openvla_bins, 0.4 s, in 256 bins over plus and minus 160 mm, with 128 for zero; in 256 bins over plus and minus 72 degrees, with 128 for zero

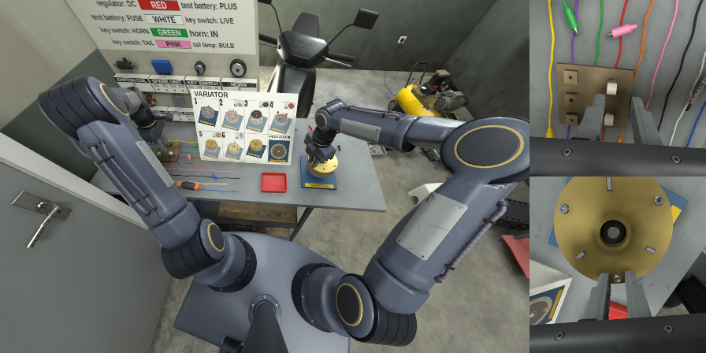R 190 -55 694, 0 52 85, 44 76 -47, 16. L -434 -134 764, 0 52 86, 2 86 -52, 28. Base. Head 17 59. Camera 676, 0 -52 -85

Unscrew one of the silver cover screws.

128 129 129 128 159 178 1 128 128 128 128 128 128 66 128 128 128 128 128
